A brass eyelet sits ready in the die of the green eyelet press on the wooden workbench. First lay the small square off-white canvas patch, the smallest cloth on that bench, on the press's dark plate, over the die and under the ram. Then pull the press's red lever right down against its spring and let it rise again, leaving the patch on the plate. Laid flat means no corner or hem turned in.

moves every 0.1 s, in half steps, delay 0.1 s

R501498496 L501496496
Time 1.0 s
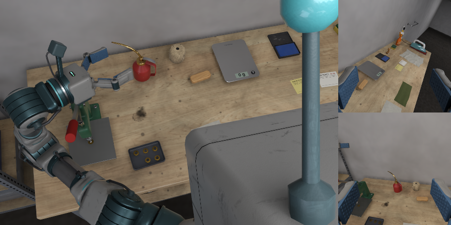C564 R582634307445507583584508554096e668684244 L478642351578511562562471427096e415712323

B499497503
B495488509
B491476518
B487465527
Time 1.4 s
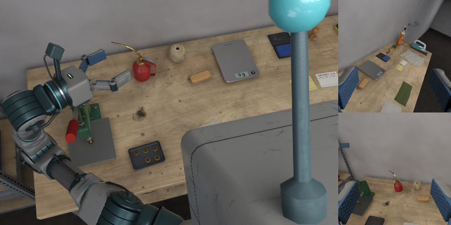C564 R581634307444508582583508556096e669684244 L477642349577511563563471428096e416712320

B484455535
B481447541
L517492490 B480442545
B479441546
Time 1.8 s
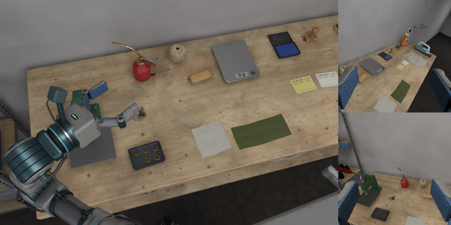C564 R591634295435507576576508565096e683685242 L482642325569511571571471435096e422710294

B479441547
B480445545
B482449541
B484455536
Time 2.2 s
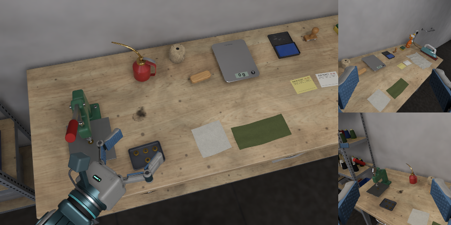C564 R605634285425507566566508575096e701684246 L493641299559511580579472446096e436711260

B487465529
B490475520
B495486511
hold
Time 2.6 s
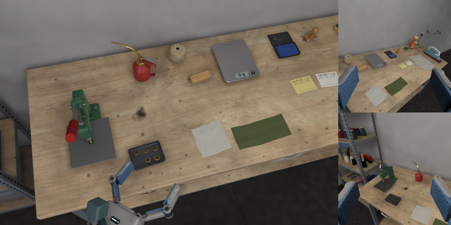C564 R613634279420507559560508580096e711683252 L500641285552511585583472453096e448713238

hold
hold
hold
hold
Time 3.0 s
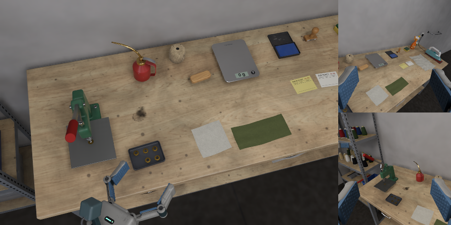C564 R609634281420507559560508580096e711683252 L496642286552511585583471453096e448713238

hold
hold
hold
hold
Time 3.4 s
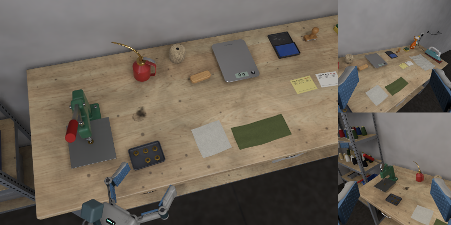C564 R610634280420507559560508580096e712684251 L498641285552511585583471453096e448712238

hold
L507514506499504502500
L517536519498506506494
L528556535497510510500
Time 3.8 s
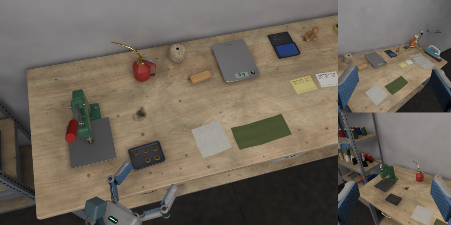C564 R610634280420507559560508580096e712684251 L499644287554512584583472451096e449713238

L534570543496514513491
L537576546496514513500
L536580548496514513497
L538582548496516515500
